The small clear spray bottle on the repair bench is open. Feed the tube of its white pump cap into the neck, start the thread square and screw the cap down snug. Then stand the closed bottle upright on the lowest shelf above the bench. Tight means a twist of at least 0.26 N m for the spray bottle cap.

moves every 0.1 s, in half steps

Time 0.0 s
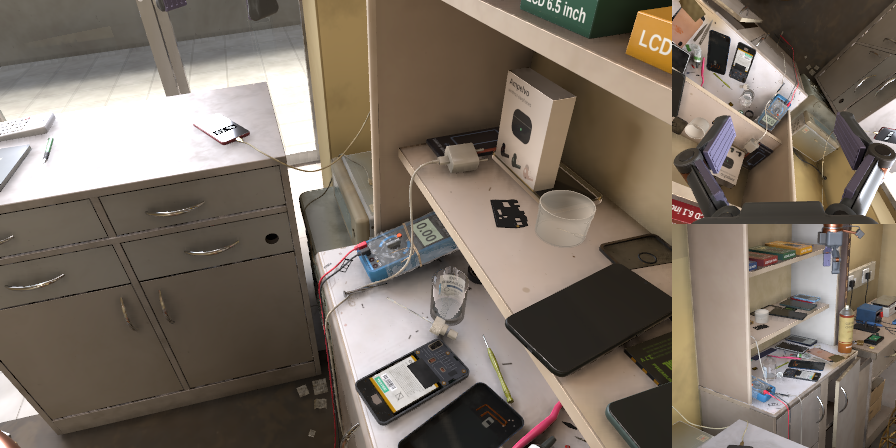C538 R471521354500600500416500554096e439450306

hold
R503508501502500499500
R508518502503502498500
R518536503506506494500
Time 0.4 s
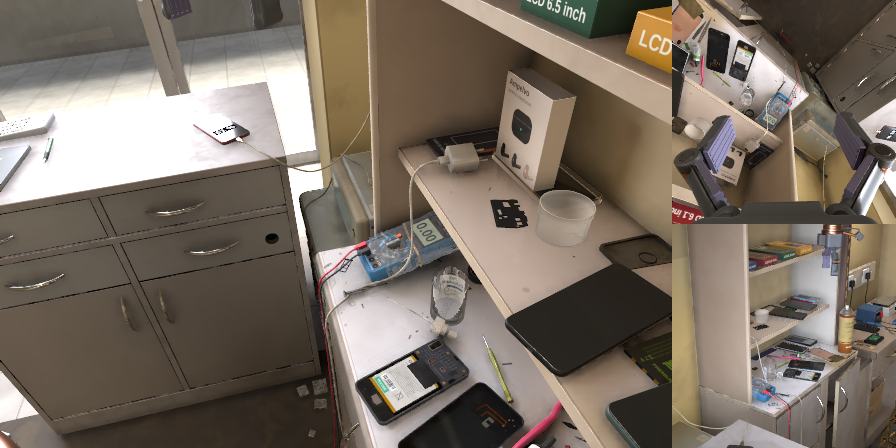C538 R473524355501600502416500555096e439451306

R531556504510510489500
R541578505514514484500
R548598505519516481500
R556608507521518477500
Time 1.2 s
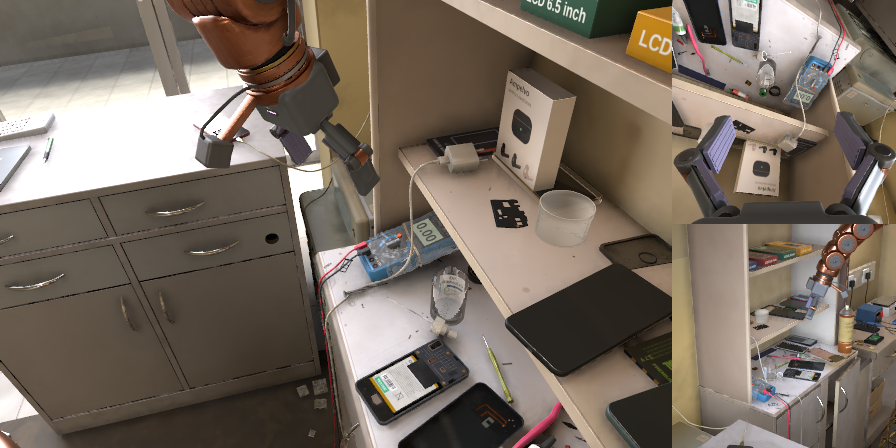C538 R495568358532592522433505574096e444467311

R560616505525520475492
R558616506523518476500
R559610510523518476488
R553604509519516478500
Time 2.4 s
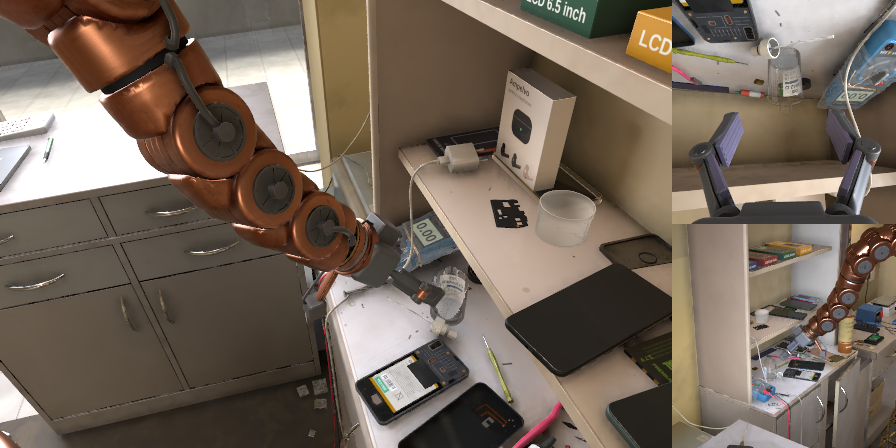C538 R517611363561572533452500588083e453511340

hold
R500500500500502500495
R507504503
R514512508
R527526516
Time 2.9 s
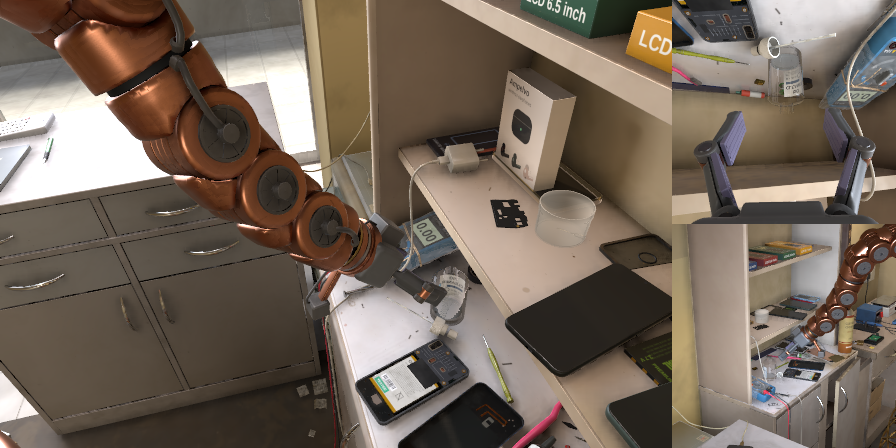C538 R518612363561572533453500588078e454512341

R539540525
R546548528
R546548525
R541544524
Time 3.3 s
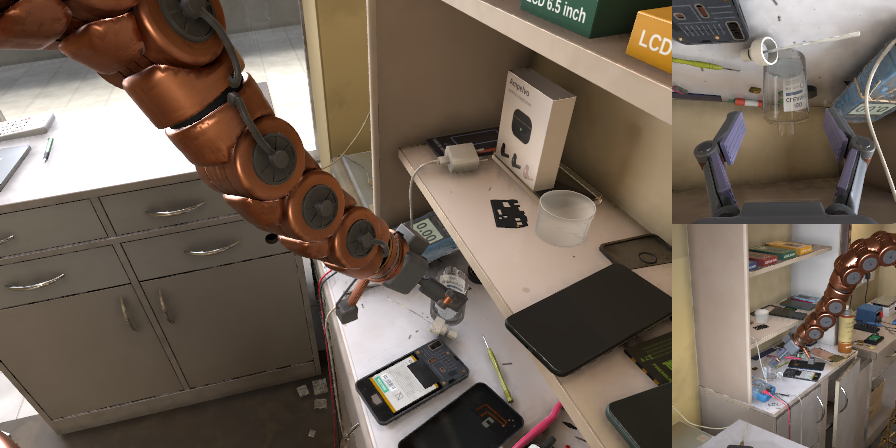C538 R528622369561572532453501588078e462522344

R532538518
R523524514
R513516506
R506508501
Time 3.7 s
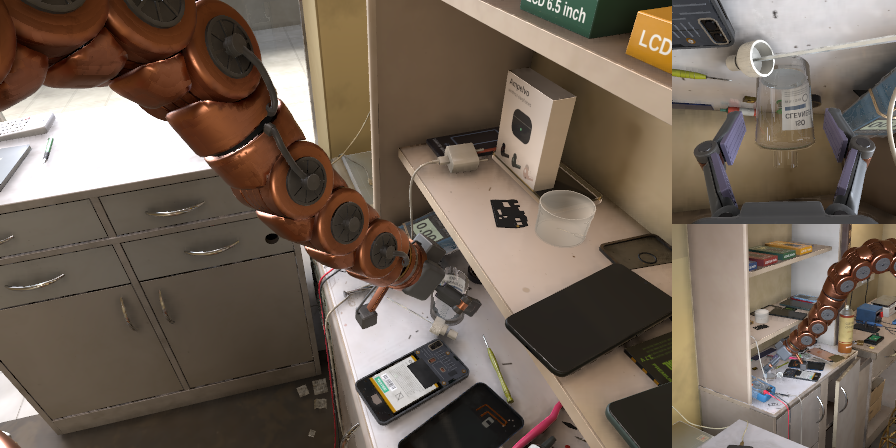C538 R533628371561572532453501588079e467529345

hold
hold
R500500500501500502471
hold
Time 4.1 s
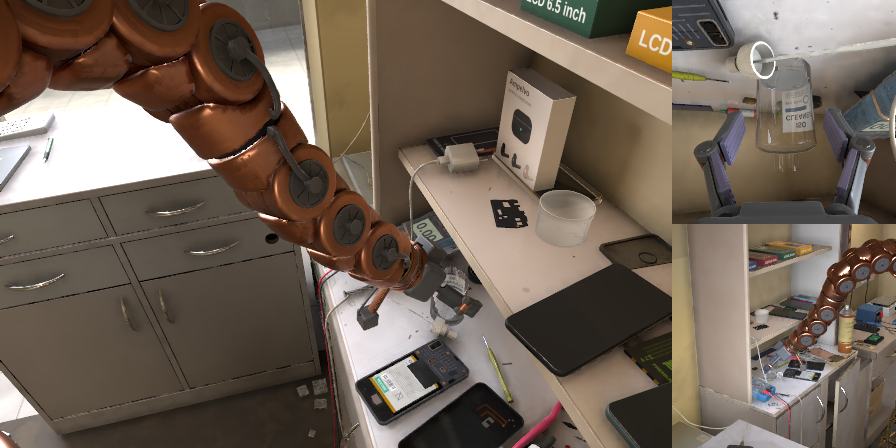C538 R533628371561572533453500588078e467529345

hold
hold
hold
hold
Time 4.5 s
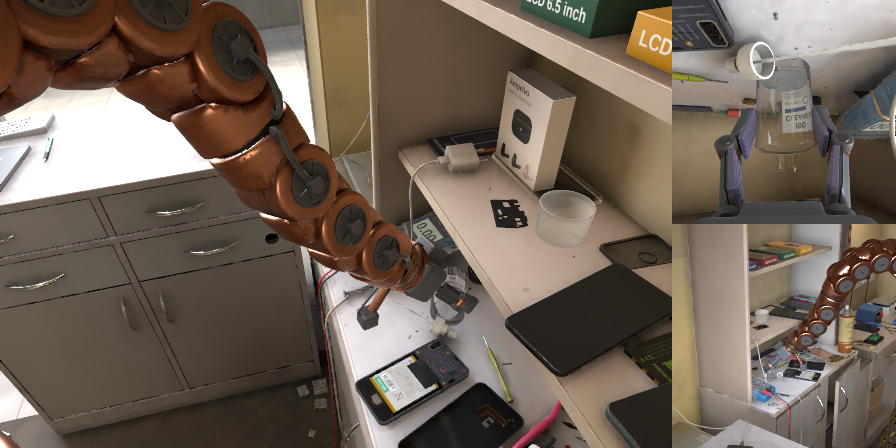C538 R533628371561572533453500588053e468529345

hold
hold
hold
hold
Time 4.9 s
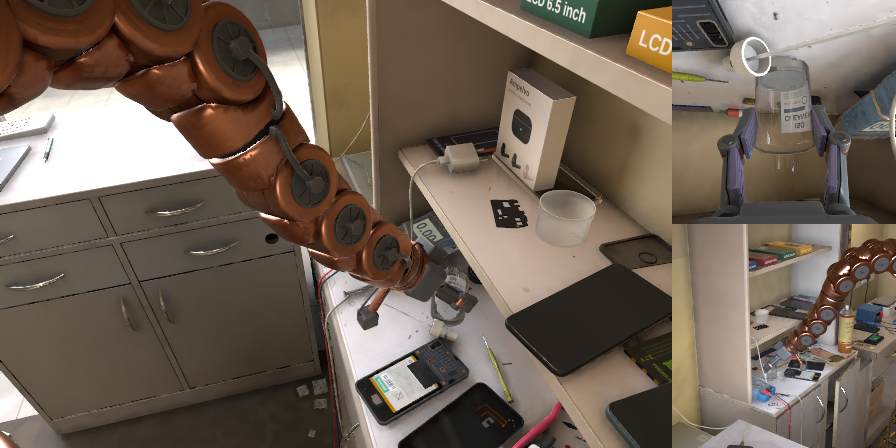C538 R533628371561572533453500588052e468529345

R501494502
R500486504
R493472511
R483462515500504500500
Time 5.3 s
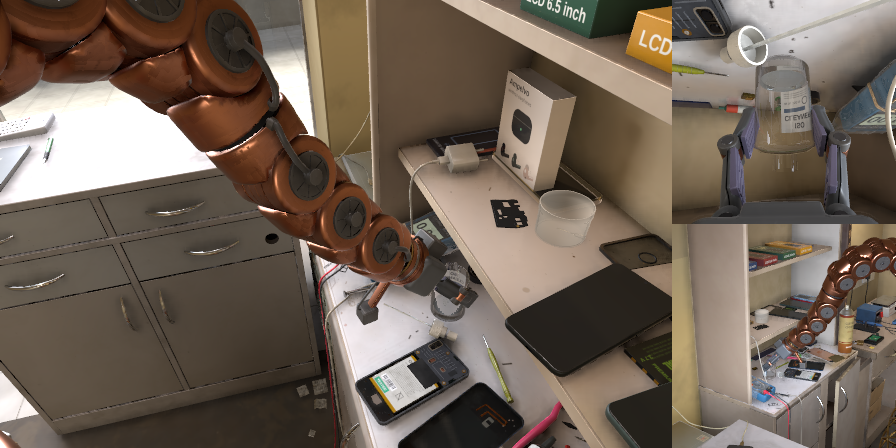C538 R533625373561572533453500588052e467526345

R463454512500506500500
R441454504499508498500
R421456491499512498500
R410462481500514500500
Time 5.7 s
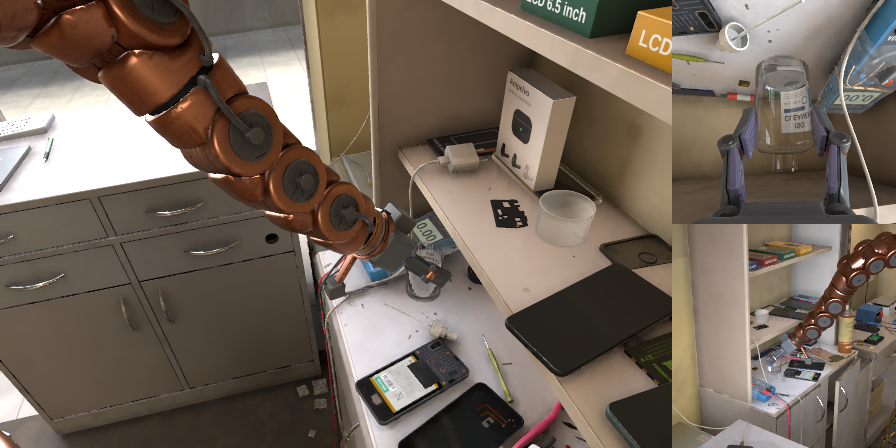C538 R521615373563572529458500591052e450519348

R414480476500514500500
R427498482500512500500
R443526488498508501500
R456546494498506501500
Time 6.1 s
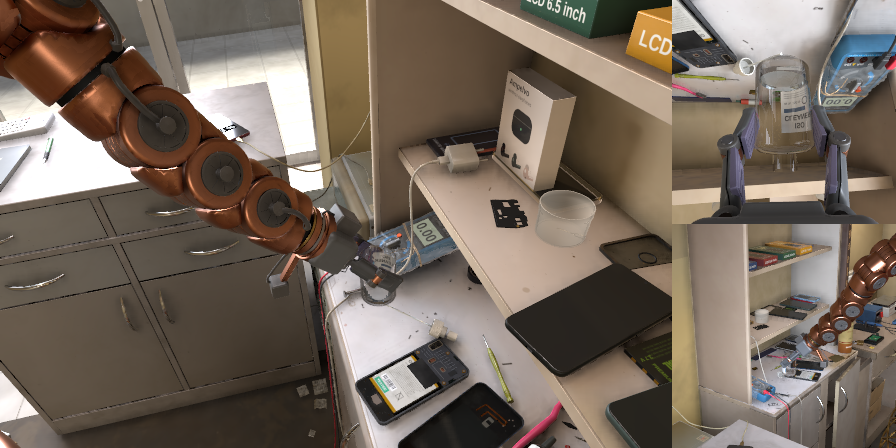C538 R505614370565572525465499594052e432518351

R469556500498506501500
R478554502
R485542502500502500500
R490532499
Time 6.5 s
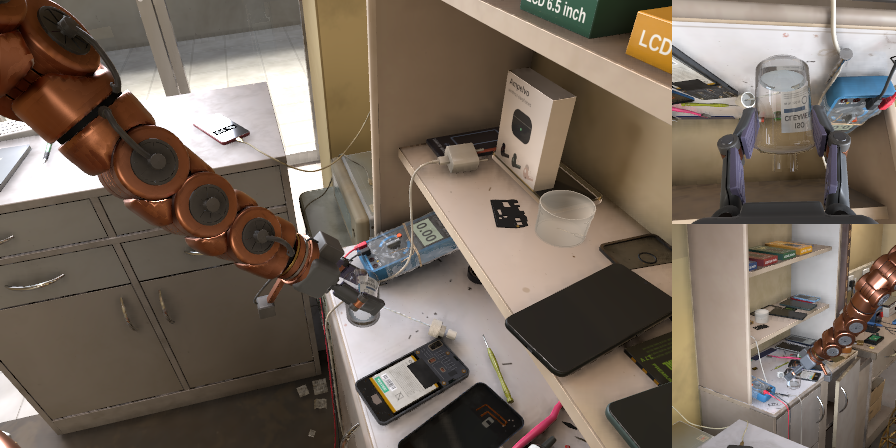C538 R500626370566572522468500595052e426529356

R496518500
R500508500500500500517
hold
hold
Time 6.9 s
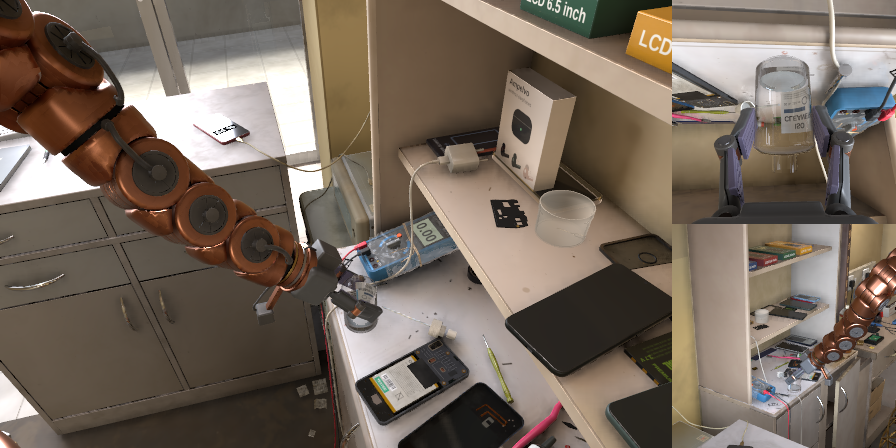C538 R499628370566572522468500595060e425532356

hold
hold
hold
hold
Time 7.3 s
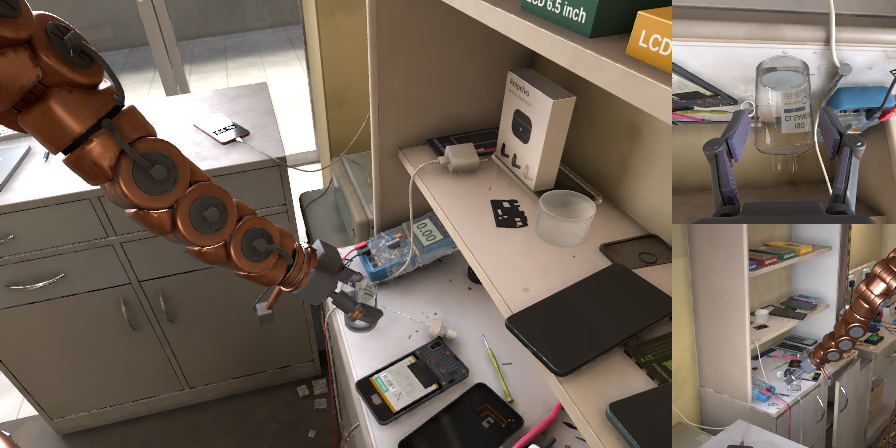C538 R499628370566572522468500595069e425532356

hold
R500488500499500506500
R497472499496502512500
R494450499491504520500
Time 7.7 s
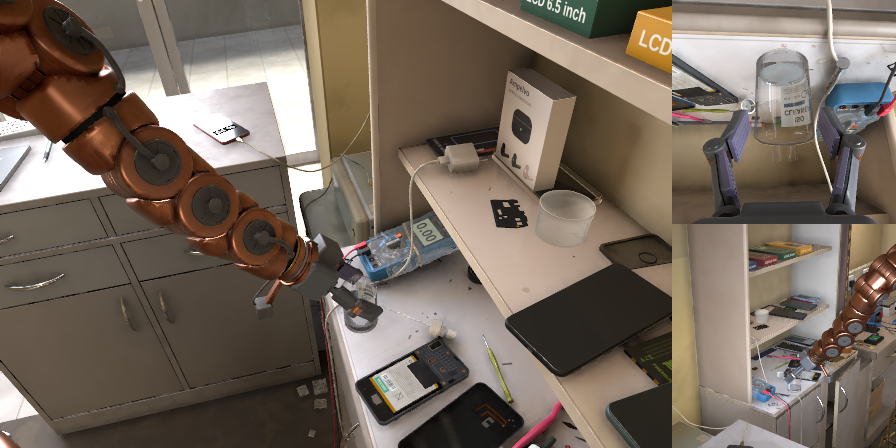C538 R499625370563575521469500595069e428527355

R493434497489508528489
R500424493490514532500
R507428489490524537479
R519448486497536537500
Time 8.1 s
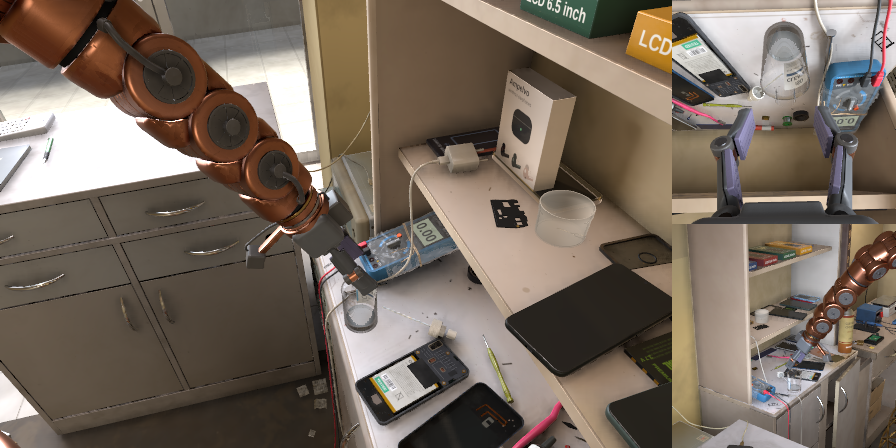C538 R499610369547588510479500598057e435507349

R532474480504550533485
R543502475506558529500
R546518476509558525497
R548532479510550520500
